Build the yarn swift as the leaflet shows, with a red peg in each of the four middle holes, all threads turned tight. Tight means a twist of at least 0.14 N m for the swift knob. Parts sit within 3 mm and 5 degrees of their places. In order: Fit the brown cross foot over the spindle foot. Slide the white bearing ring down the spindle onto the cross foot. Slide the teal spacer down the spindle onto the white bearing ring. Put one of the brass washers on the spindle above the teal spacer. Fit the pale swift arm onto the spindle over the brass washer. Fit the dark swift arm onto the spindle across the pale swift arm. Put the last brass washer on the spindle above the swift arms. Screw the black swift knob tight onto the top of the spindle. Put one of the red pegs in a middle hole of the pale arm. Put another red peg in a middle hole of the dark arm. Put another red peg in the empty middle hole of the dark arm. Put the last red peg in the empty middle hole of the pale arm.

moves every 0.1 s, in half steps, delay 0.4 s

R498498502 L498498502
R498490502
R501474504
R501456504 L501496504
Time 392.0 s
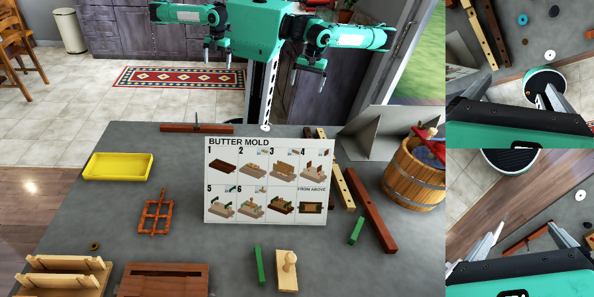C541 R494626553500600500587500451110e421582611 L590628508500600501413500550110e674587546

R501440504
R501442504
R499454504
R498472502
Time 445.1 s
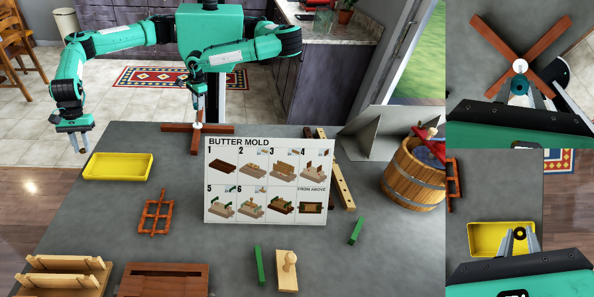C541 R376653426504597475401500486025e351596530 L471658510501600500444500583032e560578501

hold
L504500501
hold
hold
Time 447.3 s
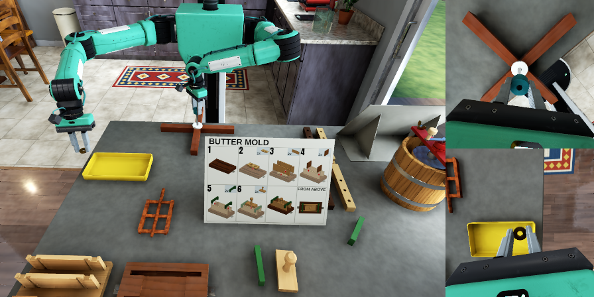C541 R376653426504597475401500486025e350596531 L472663510500600500444500583032e560582501

hold
hold
L503512503e496504499
L503522503502500501500e494510498
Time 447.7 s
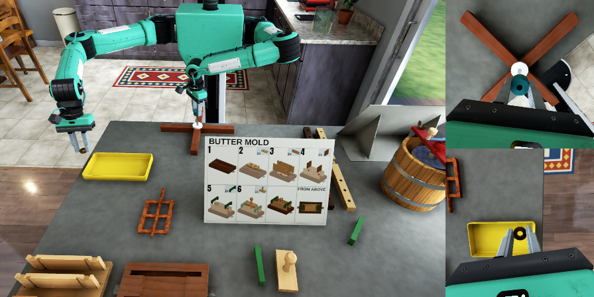C541 R376652426504597475401500486025e350596530 L472665510500600500444500583032e560583501

L503536503
L504540501
L503540503
L503538503
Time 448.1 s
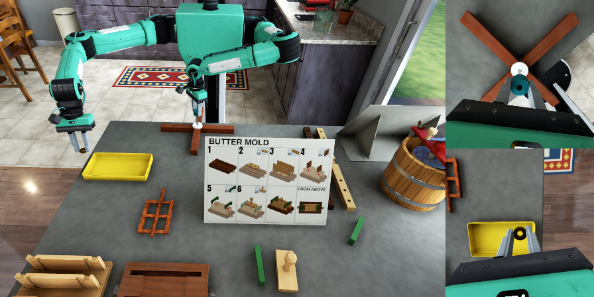C541 R376652426504597475401500486025e351596530 L472666510500600499444500583032e560583500

L503532503
L501524503
L501512503
hold
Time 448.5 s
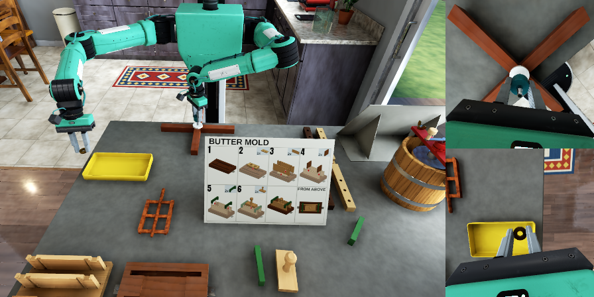C541 R376653426504597475401500486025e350596531 L472675510500600501445499583032e558589500

hold
R518496515 L501498503500500500522
R537498532 L501496503
R558498550 L501476503
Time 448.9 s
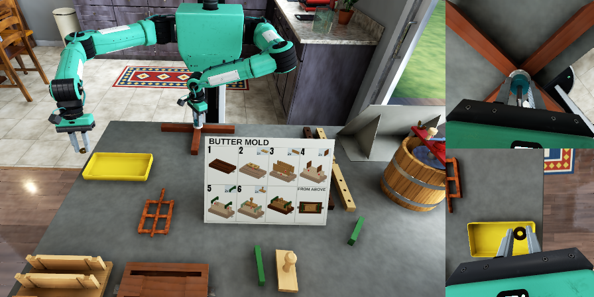C541 R376653426504597475401500486025e350596531 L472680510500600500444499583032e558591499

R575496566 L502452501
R586496576 L502422501e508452507
R593498581 L508400501e519438512
R595498582 L540400503e553442518
